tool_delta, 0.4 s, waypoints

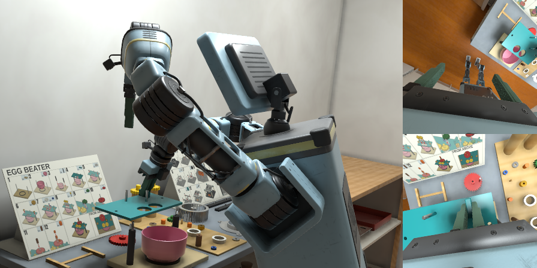R -142 516 1872, -31 93 22, 57 0 82, 12. L -140 212 1436, 0 100 0, 26 0 97, 110. Base. Camera 1544, 1 16 99, 100 -9 0

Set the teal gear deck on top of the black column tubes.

R460538497500499501488 L499500499500500500500 B500500500
